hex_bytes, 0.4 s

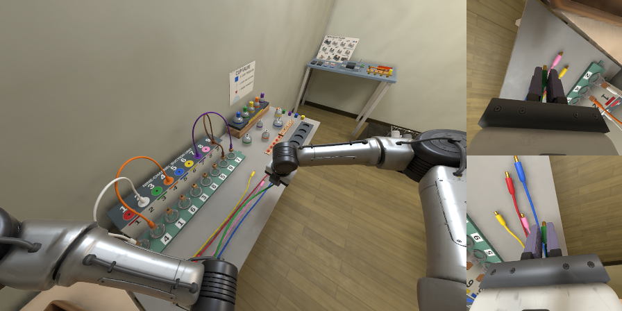R 177 518 356, 12 97 20, 76 4 -65, 12. L -88 518 2, -34 94 -8, -90 -30 30, 12. Base. Camera 611, 0 73 69, 100 0 0

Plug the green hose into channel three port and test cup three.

79280870E81C57B862FFF77B7E36FB7B05D954AFF0800800800
